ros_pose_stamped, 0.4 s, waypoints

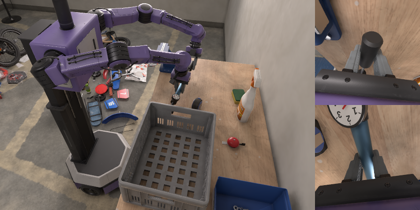R 581 72 940, 1 8 -100, -98 18 0, 26. L 621 297 939, -7 -41 -91, 99 -17 0, 32. Camera 636 -858 1742, -13 69 -71, 98 20 1
right_pose: {position: {x: 0.5812, y: 0.0716, z: 0.9395}, orientation: {x: -0.641, y: 0.766, z: 0.027, w: 0.032}}
right_gripper: {position: 0.0264}
left_pose: {position: {x: 0.6205, y: 0.2971, z: 0.9388}, orientation: {x: 0.748, y: 0.628, z: -0.165, w: 0.139}}
left_gripper: {position: 0.0316}

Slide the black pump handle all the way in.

right_pose: {position: {x: 0.5809, y: 0.0719, z: 0.9404}, orientation: {x: -0.641, y: 0.766, z: 0.028, w: 0.033}}
right_gripper: {position: 0.0000}
left_pose: {position: {x: 0.6082, y: 0.2298, z: 0.9388}, orientation: {x: 0.747, y: 0.628, z: -0.166, w: 0.141}}
left_gripper: {position: 0.0219}
